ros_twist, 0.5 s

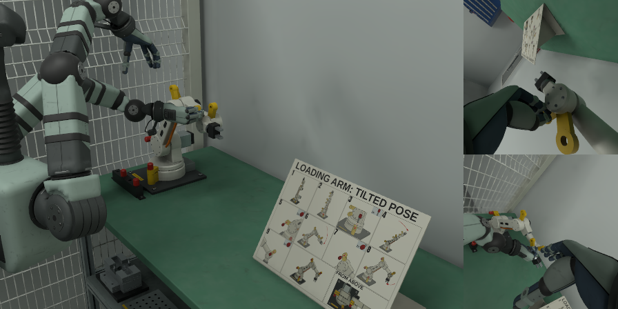R 468 12 1362, 0 0 -100, 100 0 0, 81, tips 13 -10 103, 18 89 104, 3 90 105, -11 90 102. L 673 -25 1186, 97 -26 0, 25 97 6, 0, tips 13 -35 104, 20 -42 105, 5 -41 105, -9 -34 51. Base. Camera -455 -1053 1657, 72 58 -37, 62 -78 -1

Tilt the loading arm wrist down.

right_twist: {linear: {x: 0.000, y: 0.000, z: 0.000}, angular: {x: 0.00, y: 0.00, z: 0.00}}
right_gripper: {position: 0.081}
right_thumb: {thumb_x: 0.000, thumb_y: 0.000, thumb_z: 0.000}
right_index: {index_x: 0.000, index_y: 0.000, index_z: 0.000}
right_middle: {middle_x: 0.000, middle_y: 0.000, middle_z: 0.000}
right_ring: {ring_x: 0.000, ring_y: 0.000, ring_z: 0.000}
left_twist: {linear: {x: -0.001, y: -0.005, z: -0.066}, angular: {x: 0.39, y: -0.09, z: 0.00}}
left_gripper: {position: 0.001}
left_thumb: {thumb_x: 0.000, thumb_y: 0.000, thumb_z: 0.000}
left_index: {index_x: 0.000, index_y: 0.000, index_z: 0.000}
left_middle: {middle_x: 0.000, middle_y: 0.000, middle_z: 0.000}
left_ring: {ring_x: 0.000, ring_y: 0.000, ring_z: 0.000}
cmd_vel: {linear: {x: 0.000, y: 0.000}, angular: {z: 0.000}}
